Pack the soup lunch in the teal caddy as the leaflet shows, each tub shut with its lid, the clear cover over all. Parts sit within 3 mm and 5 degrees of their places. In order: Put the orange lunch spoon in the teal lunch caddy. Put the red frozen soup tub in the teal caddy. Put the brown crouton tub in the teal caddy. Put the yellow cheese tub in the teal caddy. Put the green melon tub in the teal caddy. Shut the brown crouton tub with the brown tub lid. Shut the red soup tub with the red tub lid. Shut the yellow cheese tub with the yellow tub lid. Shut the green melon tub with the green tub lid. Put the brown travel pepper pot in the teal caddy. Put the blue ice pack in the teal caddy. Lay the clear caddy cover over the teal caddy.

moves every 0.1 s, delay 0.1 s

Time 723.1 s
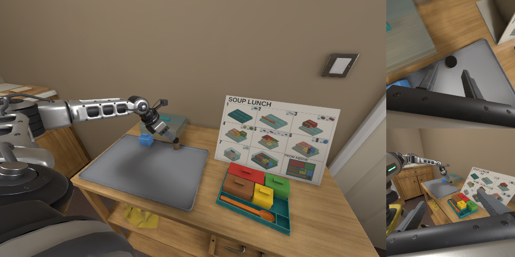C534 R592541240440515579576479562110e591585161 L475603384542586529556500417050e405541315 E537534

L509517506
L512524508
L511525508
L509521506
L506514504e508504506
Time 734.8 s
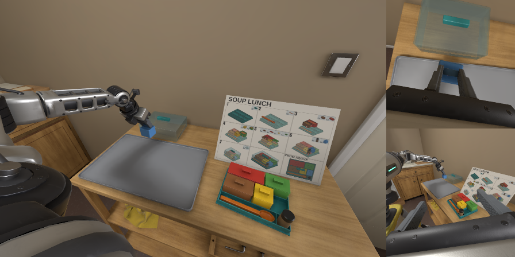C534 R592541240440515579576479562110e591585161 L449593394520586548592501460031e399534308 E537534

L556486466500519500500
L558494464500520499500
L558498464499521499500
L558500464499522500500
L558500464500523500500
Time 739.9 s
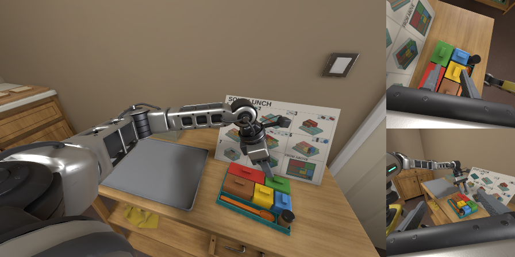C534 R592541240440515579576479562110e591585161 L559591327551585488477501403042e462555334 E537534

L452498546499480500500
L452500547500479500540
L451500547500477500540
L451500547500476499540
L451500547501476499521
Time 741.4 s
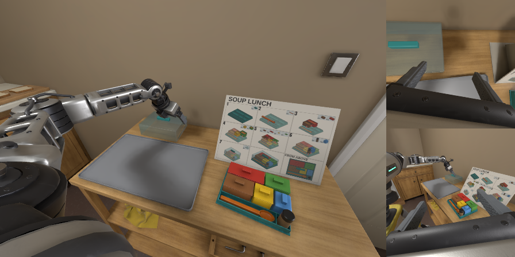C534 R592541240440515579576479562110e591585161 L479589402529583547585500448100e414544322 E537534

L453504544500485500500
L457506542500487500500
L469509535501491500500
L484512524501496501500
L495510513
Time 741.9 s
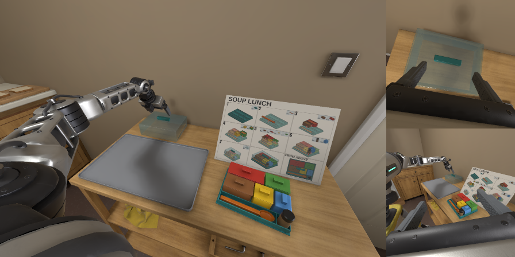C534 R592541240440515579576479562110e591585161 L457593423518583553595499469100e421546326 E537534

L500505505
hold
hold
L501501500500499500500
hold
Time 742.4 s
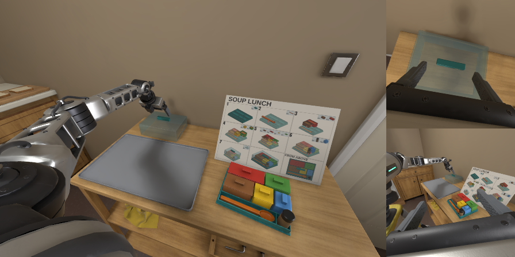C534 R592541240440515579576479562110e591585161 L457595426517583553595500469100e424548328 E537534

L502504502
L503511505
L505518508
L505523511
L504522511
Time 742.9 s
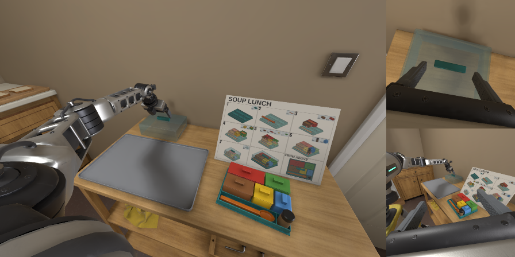C534 R592541240440515579576479562110e591585161 L458601428517583553595500470100e428550329 E537534

L503516509
L502509506
L501504503
L500501501501499500462
hold
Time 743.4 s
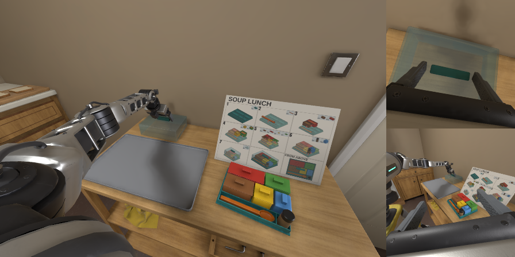C534 R592541240440515579576479562110e591585161 L459607432517583553595500470100e437553332 E537534

L500500500500500500500
hold
hold
hold
hold
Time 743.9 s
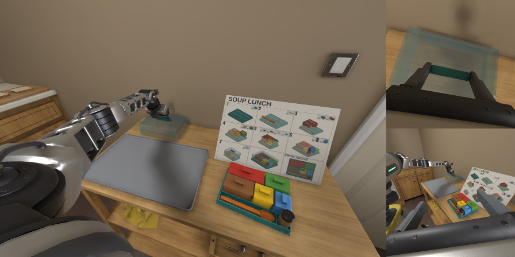C534 R592541240440515579576479562110e591585161 L459607432517583553595500470080e437553332 E537534

hold
L500495500
L500486500
L500471499
L501455497
L503446492
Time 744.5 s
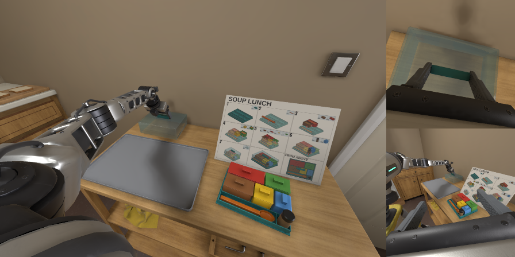C534 R592541240440515579576479562110e591585161 L460601431517583553595500470079e435550332 E537534

L507445484500501500500
L513454473
L518469461500502500500e468487485
L522483452
L525494445
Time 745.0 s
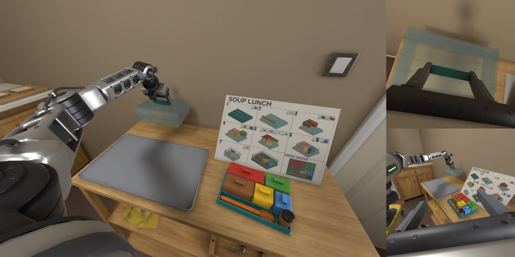C534 R592541240440515579576479562110e591585161 L464577420517583554595501469079e422542327 E537534

L528500443499502500500
L531501443499503499500
L532500444
L534500445500502500500
L536500446500502500500
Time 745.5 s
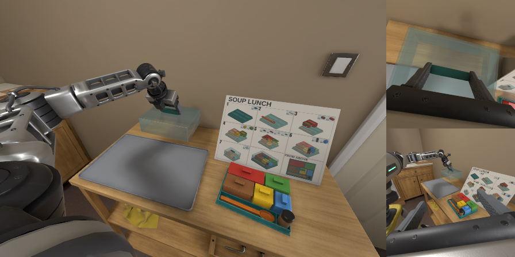C534 R592541240440515579576479562110e591585161 L479575391519583553594500466079e410539320 E537534

L538501447499503500500
L540500449
L543500451499502500500e525507518
L546500454500502499500e533508521
L548500457500503499500e544507523
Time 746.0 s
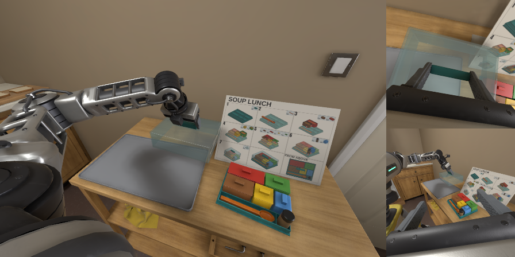C534 R592541240440515579576479562110e591585161 L499576363520583552593500463079e417542325 E537534

L550500460
L552499464500502500500
L554500467500502500500
L555501469500502500500
L556503470500502500500e565501503
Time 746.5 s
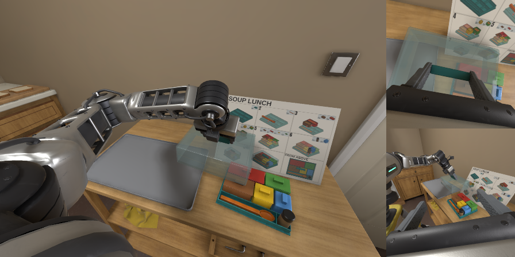C534 R592540240440515579576479562110e591585161 L526575343522583552592500460079e446546335 E537534

L556506470500502499500e562492498
L552511472500502499500
L545518476
L532522483
L516521491500501500500
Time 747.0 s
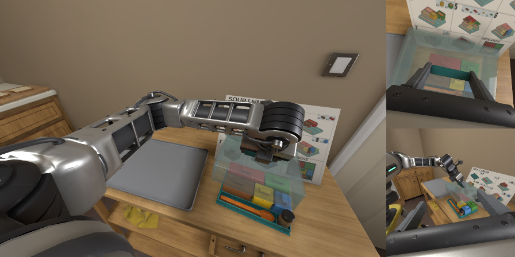C534 R592541240440515579576479562110e591585161 L554580328524583551591500458079e478547333 E537534

L504515497
L500507500
hold
hold
hold
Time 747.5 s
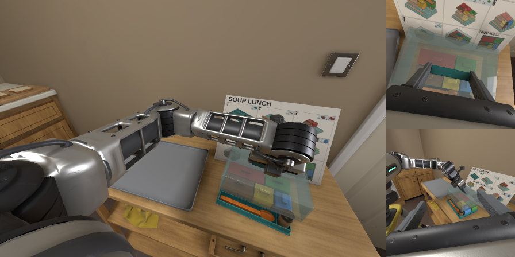C534 R592541240440515579576479562110e591585161 L558587325524583551590500457079e482550332 E537534

L498504498
L496510496
L497519497
L498523499
L499517500
hold
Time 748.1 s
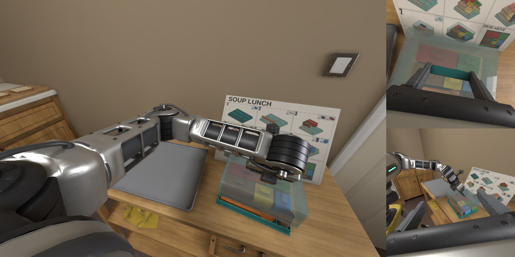C534 R592541240440515579576479562110e591585161 L557594324524583551590500457079e481554331 E537534

hold
hold
L500500500
L500503500
L500505500
L500505500
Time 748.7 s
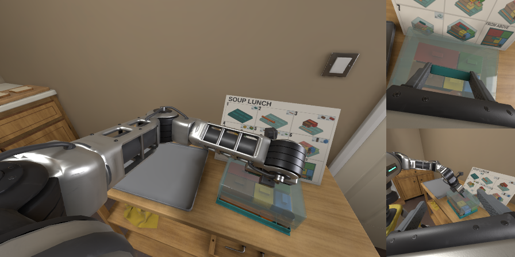C534 R592541240440515579576479562110e591585161 L557597324524583551590500457079e480555331 E537534

L500505500
L500505499
L500505500
L500505500
L499505500
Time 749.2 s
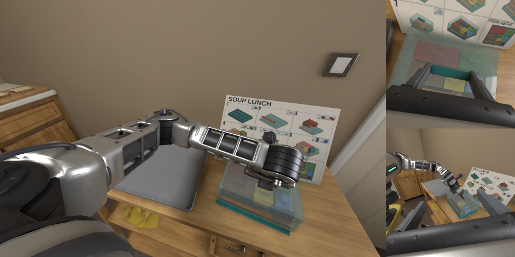C534 R592541240440515579576479562110e591585161 L557600324524583551590500457079e480556331 E537534

L499505500
L500505500
L500505500
L500505499
L500505499
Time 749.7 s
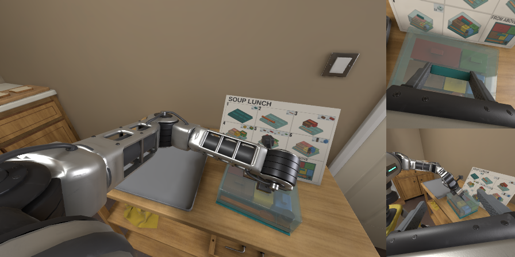C534 R592541240440515579576479562110e591585161 L557603324524583551590500457079e480558330 E537534

L500505500
L500505500
L500505500
L500505499
L499504499
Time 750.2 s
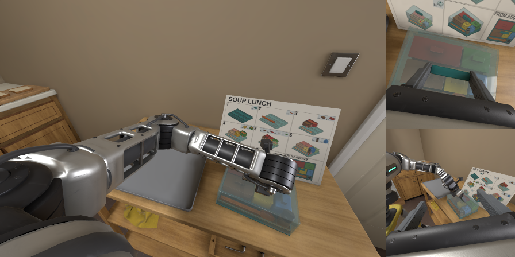C534 R592541240440515579576479562110e591585161 L557606324524583551590500457079e480559330 E537534

hold
L500500500
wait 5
L500500500500500500517
hold
hold
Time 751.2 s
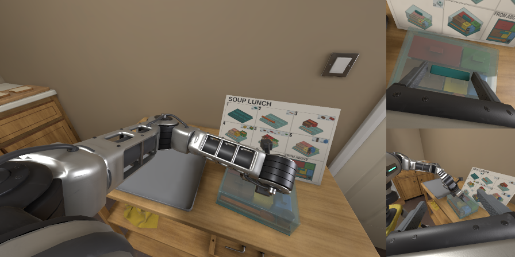C534 R592541240440515579576479562110e591585161 L557606324524583551590500457096e480559330 E537534

hold
L500497500
L500489500
L498478500
L495467501
L488463503
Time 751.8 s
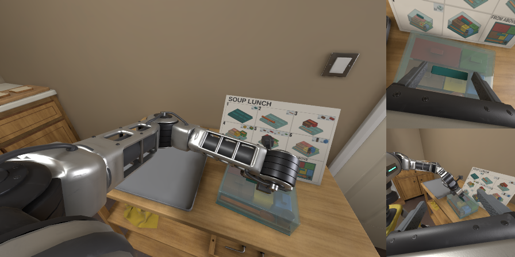C534 R592541240440515579576479562110e591585161 L557601324524583551590500457096e480557331 E537534

L477466506
L467474508
L462482510
L464488509
L473493507500500501500
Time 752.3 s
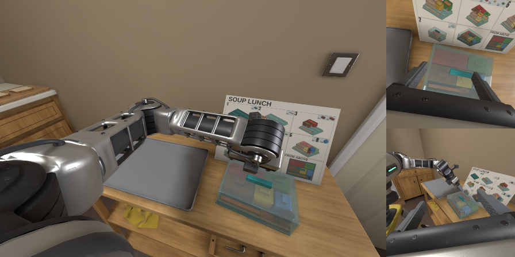C534 R592541240440515579576479562110e591585161 L543585328525582551590499457096e468550335 E537534

L483496504
hold
L498500501
hold
hold
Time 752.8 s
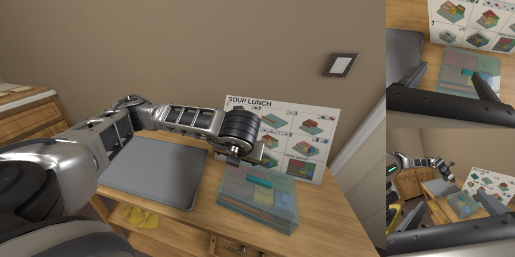C534 R592541240440515579576479562110e591585161 L535583330524583551590500457096e459549336 E537534

hold
hold
hold
hold
hold
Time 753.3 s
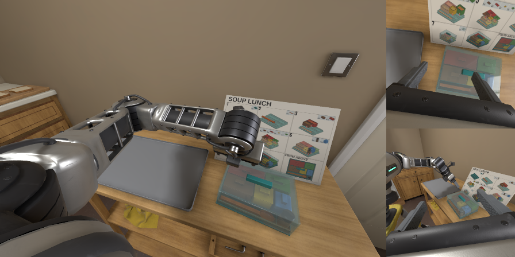C534 R592541240440515579576479562110e591585161 L535583330524583551590500457096e459549336 E537534

hold
hold
hold
hold
hold
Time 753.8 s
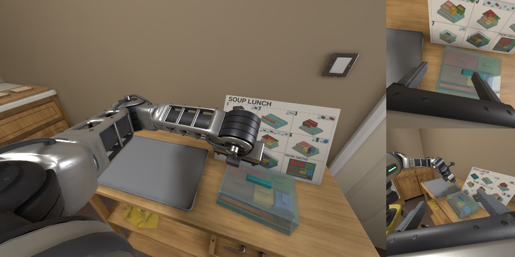C534 R592541240440515579576479562110e591585161 L535583330524583551590500457096e459549336 E537534

done
